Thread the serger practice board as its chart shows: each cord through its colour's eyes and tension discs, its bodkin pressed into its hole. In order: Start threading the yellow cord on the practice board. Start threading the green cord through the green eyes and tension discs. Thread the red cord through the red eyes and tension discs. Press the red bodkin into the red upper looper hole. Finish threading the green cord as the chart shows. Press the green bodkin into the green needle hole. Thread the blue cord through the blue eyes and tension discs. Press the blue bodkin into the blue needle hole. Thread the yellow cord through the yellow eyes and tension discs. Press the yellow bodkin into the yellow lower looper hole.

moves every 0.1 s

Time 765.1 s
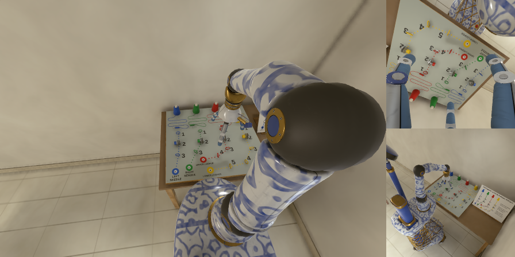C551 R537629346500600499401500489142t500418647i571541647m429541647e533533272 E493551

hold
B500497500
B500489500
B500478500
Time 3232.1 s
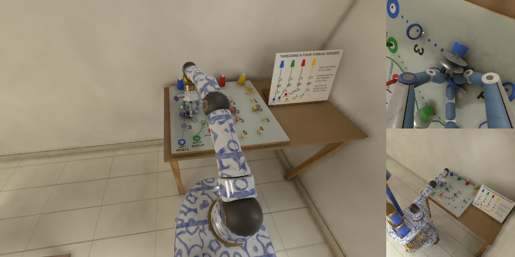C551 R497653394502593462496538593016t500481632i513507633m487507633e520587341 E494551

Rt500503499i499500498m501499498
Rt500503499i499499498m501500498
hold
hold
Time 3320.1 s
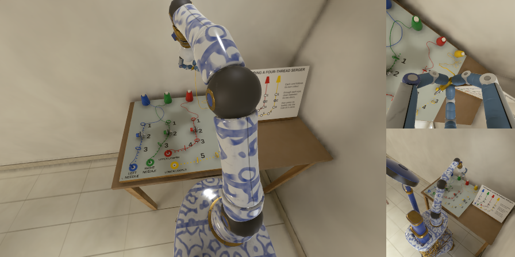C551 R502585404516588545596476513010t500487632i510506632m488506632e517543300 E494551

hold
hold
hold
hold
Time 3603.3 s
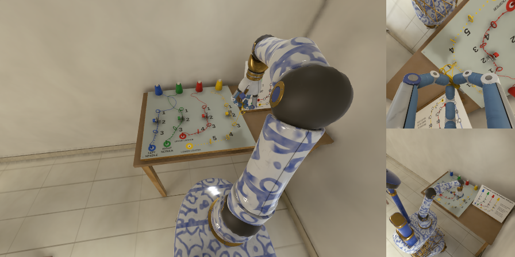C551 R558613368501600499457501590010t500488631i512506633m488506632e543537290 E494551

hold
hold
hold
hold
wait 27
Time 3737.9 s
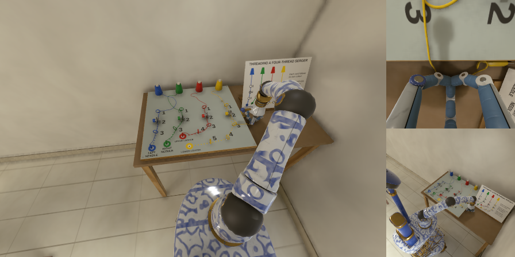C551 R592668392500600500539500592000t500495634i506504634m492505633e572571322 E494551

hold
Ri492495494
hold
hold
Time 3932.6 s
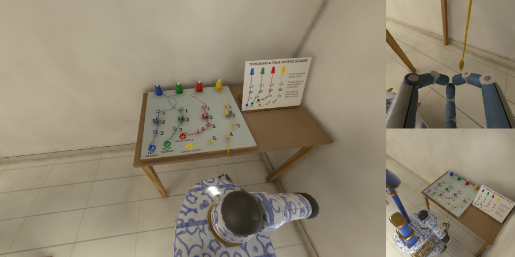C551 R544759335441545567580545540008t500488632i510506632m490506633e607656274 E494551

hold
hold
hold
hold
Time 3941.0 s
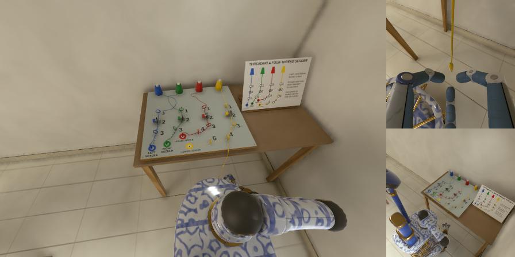C551 R551752327448563558586539533025t500479632i518510632m482510633e614642264 E494551

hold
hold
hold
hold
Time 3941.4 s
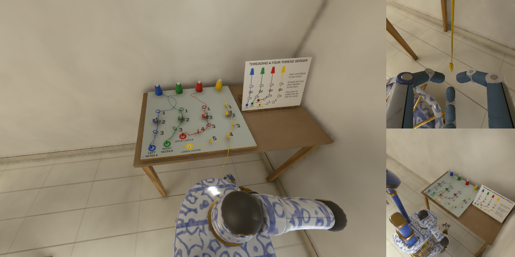C551 R551752327448563558586539533025t500479632i518510632m482510633e614642264 E494551

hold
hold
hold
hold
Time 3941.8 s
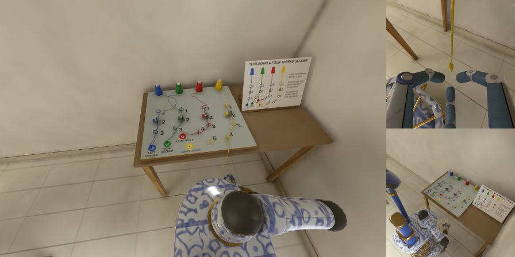C551 R551752327448563558586539533025t500479632i518510632m482510633e614642264 E494551

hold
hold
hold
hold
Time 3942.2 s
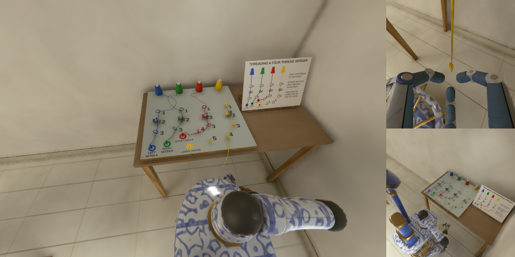C551 R551752327448563558586539533025t500479632i518510632m482510633e614642264 E494551

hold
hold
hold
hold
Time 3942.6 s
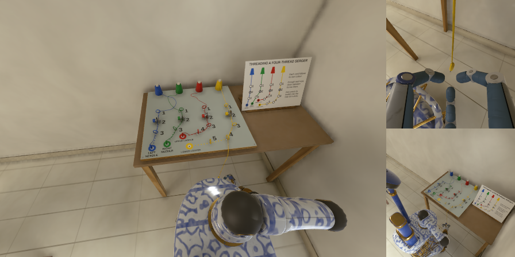C551 R551752327448563558586539533025t500479632i518510632m482510633e614642264 E494551

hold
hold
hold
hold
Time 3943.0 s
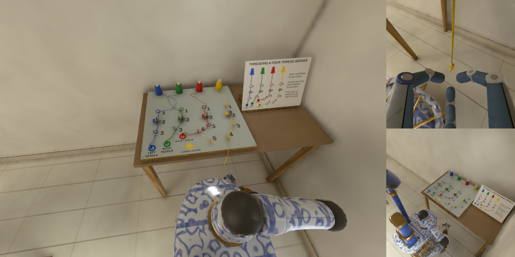C551 R551752327448563558586539533025t500479632i518510632m482510633e614642264 E494551

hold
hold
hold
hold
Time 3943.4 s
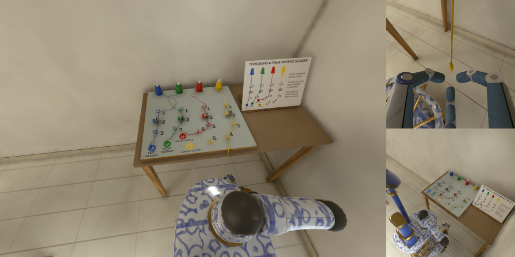C551 R551752327448563558586539533025t500479632i518510632m482510633e614642264 E494551

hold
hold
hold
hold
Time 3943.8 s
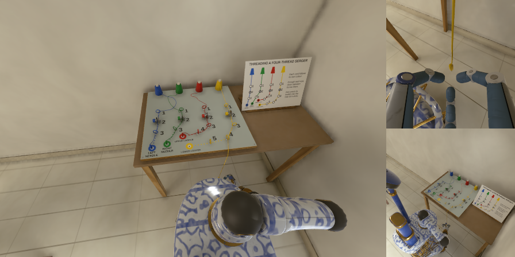C551 R551752327448563558586539533025t500479632i518510632m482510633e614642264 E494551

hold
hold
R498502502
R496504504501500501500
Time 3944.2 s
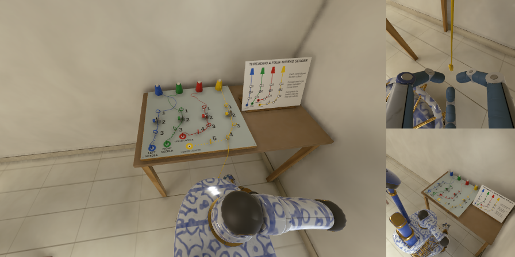C551 R550752328448562559586539534025t500479632i518510632m482510633e614643264 E494551

R495505506
R495505507501500501500
R495505507502500501500
R495506507
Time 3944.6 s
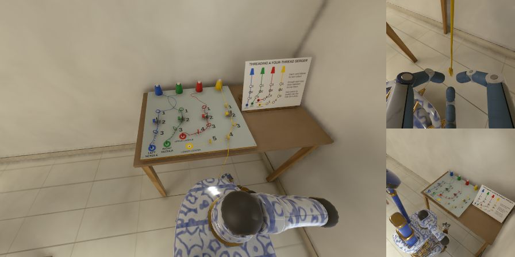C551 R548755331447560560585540535025t500479632i518510632m482510633e612646267 E494551

R494506506
R494506506
R496505506
R496504505
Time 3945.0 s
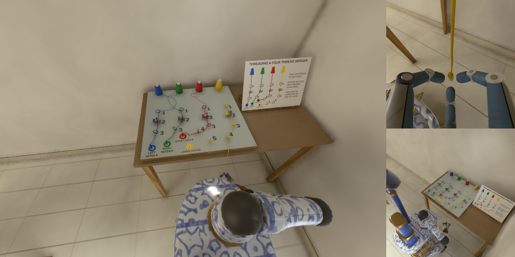C551 R546757333447560560585540535025t500479632i518510632m482510633e611650268 E494551

R497503503
R498503502
hold
hold
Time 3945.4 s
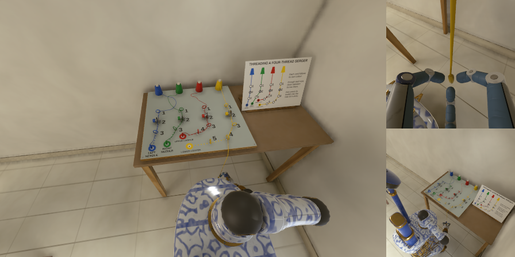C551 R545758334447560560585540535025t500479632i518510632m482510633e610652268 E494551

Rt500503500i498499500m502499500
Rt500506500i496498500m504497500
Ri496498500
Rt500504500i496498500m504497500
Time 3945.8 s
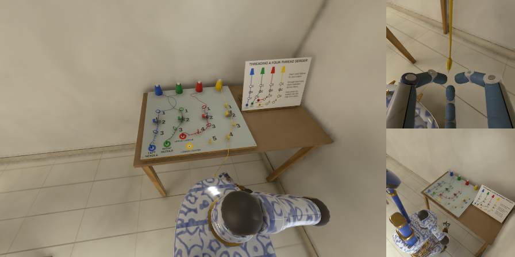C551 R545758334447560560585540535017t500485632i515508633m485508633e610652268 E494551

Rt500504500i496498500m505498500
Rt500500499i498499499m502499499
Rt500501499i497499498m503499498
Rt500499500i499500500m501500500
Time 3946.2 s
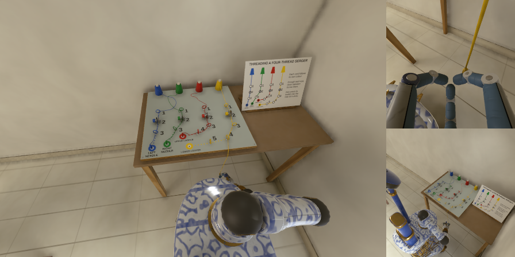C551 R545758334447560560585540535011t500486631i511507631m489506632e610652268 E494551

Rt500501500i498499499m502499499
Ri499499500
hold
Rt500500501i501500501m500500501
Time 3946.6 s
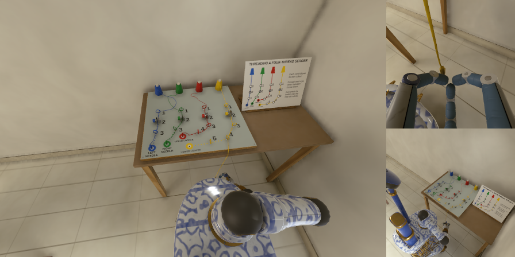C551 R545758334447560560585540535008t500487632i510506631m490506631e610652268 E494551

Rt500501500i499499500m501499500
hold
Ri499500500m500499500
Rt500501501i500500501m499501501
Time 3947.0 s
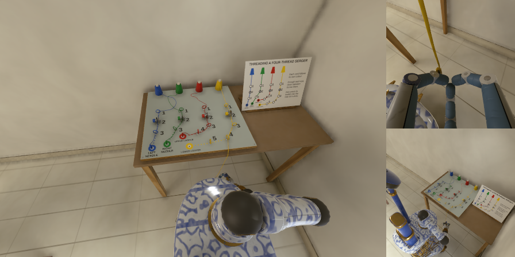C551 R545758334447560560585540535007t500488632i510506632m491505632e610652268 E494551

hold
Rm499501501
hold
hold
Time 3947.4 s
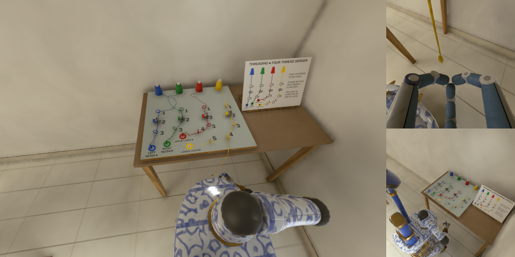C551 R545758334447560560585540535007t500488633i510506633m490506633e610652268 E494551

hold
hold
hold
hold
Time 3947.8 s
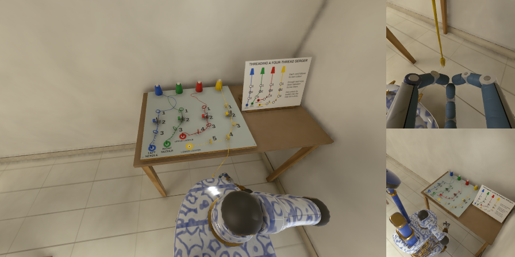C551 R545758334447560560585540535007t500488633i510506633m490506633e610652268 E494551

hold
hold
hold
hold
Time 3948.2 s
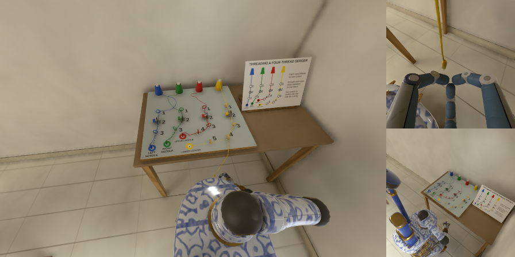C551 R545758334447560560585540535007t500488633i510506633m490506633e610652268 E494551

hold
hold
hold
R503496497t500496500i503502500m497502500
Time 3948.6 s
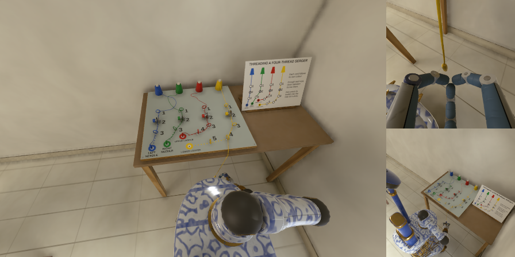C551 R545758334447560560585540535008t500488633i510506633m490506633e610652268 E494551

R506493493t500491500i508505500m492505500
R508491491t500491500i508505500
R508491491m494503500
R508491492
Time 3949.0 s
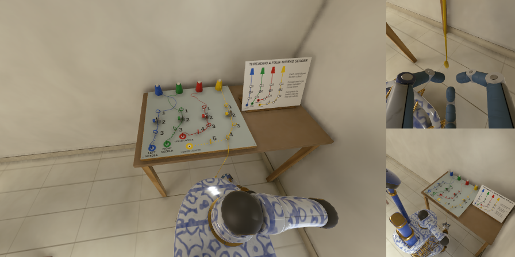C551 R549754330447560560585540534025t500479633i518510632m482510632e612647266 E494551

R507492492
R508492491
R507492492
R504495495
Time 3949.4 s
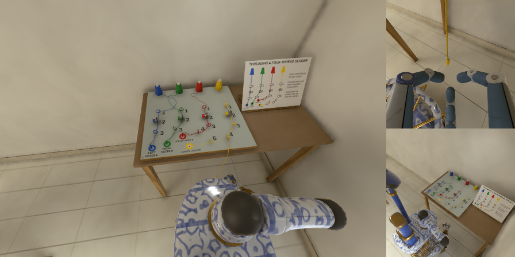C551 R552751327447560560585540534027t500479633i518511633m482511633e614642265 E494551

hold
hold
hold
hold
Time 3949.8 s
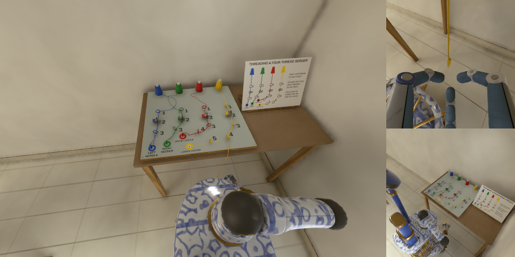C551 R552751327447560560585540534027t500479633i518511633m482511633e614641265 E494551

hold
hold
hold
hold
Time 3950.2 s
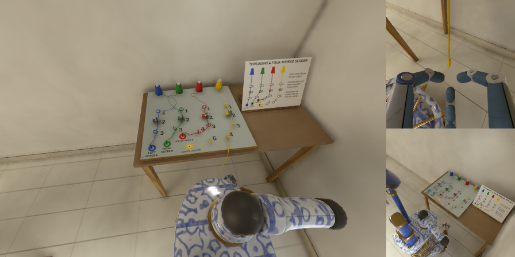C551 R552751327447560560585540534027t500479633i518511633m482511633e614641265 E494551

hold
hold
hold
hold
